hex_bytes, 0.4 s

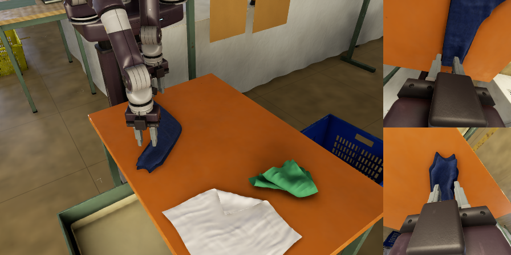R -157 611 714, 1 100 0, -100 1 8, 35. L -152 599 991, -1 100 0, -81 -1 -58, 30. Base. Camera 1481, -2 62 79, 100 3 0

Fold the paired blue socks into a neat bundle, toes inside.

89B7F78087F77FD24FA1288E50C72880E801846AF0800800800
